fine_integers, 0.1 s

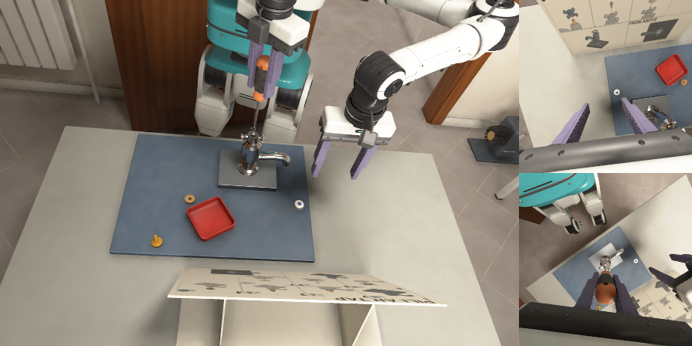R 409 99 303, 0 0 -100, 44 90 0, 32. L 463 299 180, 0 0 -100, 29 -96 0, 76. Base. Camera 1007 203 811, -60 -7 -79, -28 95 12
40858,9906,30263,7137,30591,-25,3235,46330,29865,18033,31077,4548,13,7591,0,0,0

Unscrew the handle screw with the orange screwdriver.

40858,9907,29663,7134,30588,-34,44,46344,29862,18052,31077,4547,15,7591,-2,3,0
